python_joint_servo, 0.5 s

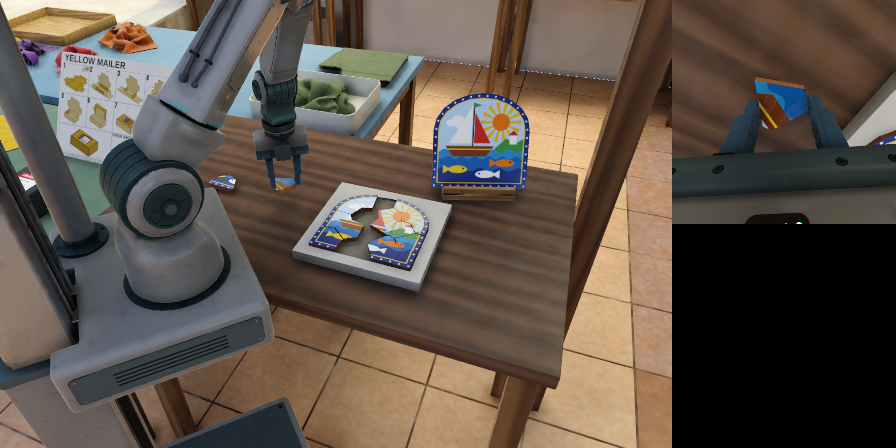R joints -12 41 40 126 -54 32 18, 334 289 60, 0 0 -100, 98 -22 0, 44. Torso joints 609. Base. Camera 65 -648 690, 30 73 -62, 91 -41 -3
arm.servo_j([-0.218, 0.713, 0.707, 2.207, -0.942, 0.552, 0.306])
arm.gripper.move(0.044)
torso.move(0.609)
base.move(0.000, 0.000, 0.000)

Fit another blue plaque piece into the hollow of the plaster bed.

arm.servo_j([-0.138, 0.588, 0.528, 2.280, -0.710, 0.437, 0.836])
arm.gripper.move(0.033)
